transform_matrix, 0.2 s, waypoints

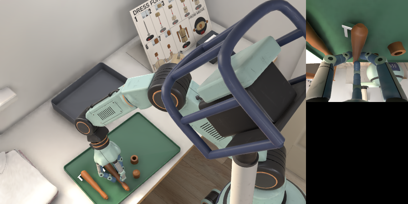R 344 250 33, -50 2 -87, -47 -84 25, 19, tips 0 -20 147, 13 8 147, -15 9 147. Base. Camera -140 618 1218, 41 -46 -78, -74 -68 1
matrix: 0.726 -0.475 -0.497 0.344 -0.536 -0.844 0.022 0.250 -0.430 0.251 -0.867 0.033; gripper: 0.019; thumb: 0.000 -0.020 0.147; index: 0.013 0.008 0.147; middle: -0.015 0.009 0.147
base: 0.000 0.000 0.000

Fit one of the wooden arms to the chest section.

matrix: 0.726 -0.477 -0.495 0.344 -0.537 -0.843 0.025 0.250 -0.430 0.248 -0.868 0.057; gripper: 0.004; thumb: 0.000 -0.015 0.146; index: 0.008 0.002 0.144; middle: -0.016 0.009 0.147
base: -0.001 -0.001 -0.001
